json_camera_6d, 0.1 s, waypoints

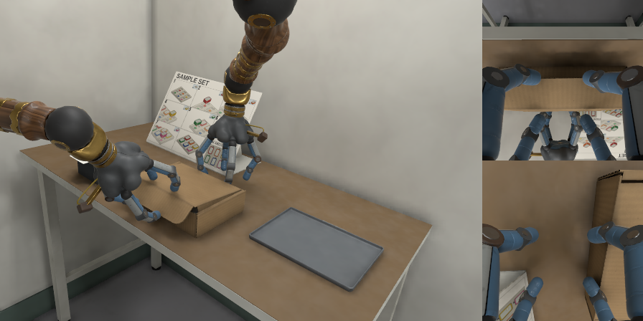R -45 38 1101, -13 94 33, -98 -9 -16, 104, tips 0 -61 179, 62 1 179, 1 62 179, -62 0 179. L -217 81 899, 35 50 79, -92 35 19, 89, tips 0 54 179, 56 -1 179, 0 -54 179, -55 0 179. Base. Camera 1319, 9 -92 -38
{"right": {"position": [-0.045, 0.038, 1.101], "rotation": [0.119, 0.343, -0.932, -0.984, -0.086, -0.157], "gripper": 0.104, "thumb": [0.000, -0.061, 0.179], "index": [0.062, 0.001, 0.179], "middle": [0.001, 0.062, 0.179], "ring": [-0.062, 0.000, 0.179]}, "left": {"position": [-0.217, 0.081, 0.899], "rotation": [0.184, 0.792, -0.582, -0.918, 0.350, 0.186], "gripper": 0.089, "thumb": [0.000, 0.054, 0.179], "index": [0.056, -0.001, 0.179], "middle": [0.000, -0.054, 0.179], "ring": [-0.055, 0.000, 0.179]}, "base": [0.000, 0.000, 0.000]}

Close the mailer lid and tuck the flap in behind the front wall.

{"right": {"position": [-0.049, 0.043, 1.099], "rotation": [0.107, 0.347, -0.932, -0.986, -0.086, -0.145], "gripper": 0.112, "thumb": [0.000, -0.061, 0.179], "index": [0.070, 0.008, 0.180], "middle": [0.006, 0.071, 0.179], "ring": [-0.061, 0.000, 0.179]}, "left": {"position": [-0.215, 0.082, 0.903], "rotation": [0.191, 0.797, -0.573, -0.913, 0.358, 0.193], "gripper": 0.084, "thumb": [0.000, 0.050, 0.179], "index": [0.050, -0.007, 0.178], "middle": [0.000, -0.054, 0.179], "ring": [-0.055, 0.001, 0.180]}, "base": [0.000, 0.000, 0.000]}
